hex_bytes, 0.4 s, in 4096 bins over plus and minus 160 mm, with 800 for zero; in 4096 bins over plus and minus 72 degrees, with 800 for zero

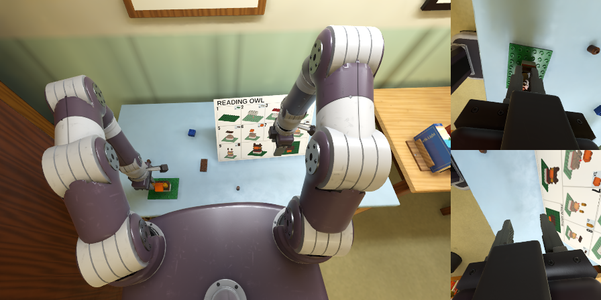R 195 710 402, 0 100 0, -1 0 100, 49. L -307 845 299, 0 100 1, 0 -1 100, 15. Base. Camera 923, 0 88 48, 100 0 0

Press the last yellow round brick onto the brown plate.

8008008008008008007AD7FF7FF833800800800FFF800800800
